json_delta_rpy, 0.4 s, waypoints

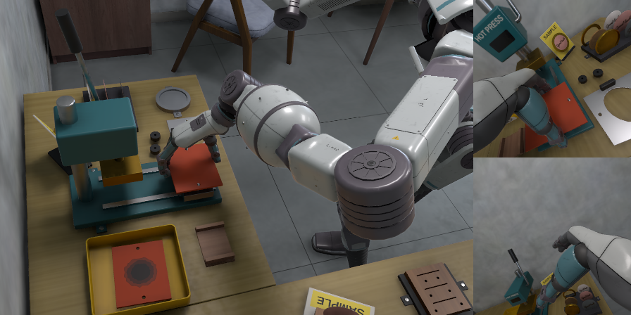R 717 -92 431, 22 89 -41, 96 -12 25, 119, tips 21 -14 152, 30 130 154, 6 130 155. L 642 237 72, -1 1 -100, -96 -30 1, 113, tips 21 10 153, 30 -124 155, 6 -123 154. Camera 621 1085 1017, -7 -68 -73, -100 1 9

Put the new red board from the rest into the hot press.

{"right": {"position": {"x": -0.2, "y": -0.7, "z": 0.0}}, "left": {"position": {"x": 0.1, "y": 0.1, "z": -10.4}, "grip": 0.83, "thumb": {"thumb_x": -0.1, "thumb_y": -15.3, "thumb_z": 2.7}, "index": {"index_x": -0.1, "index_y": 7.1, "index_z": 1.7}, "middle": {"middle_x": 0.2, "middle_y": 8.1, "middle_z": 0.2}}}
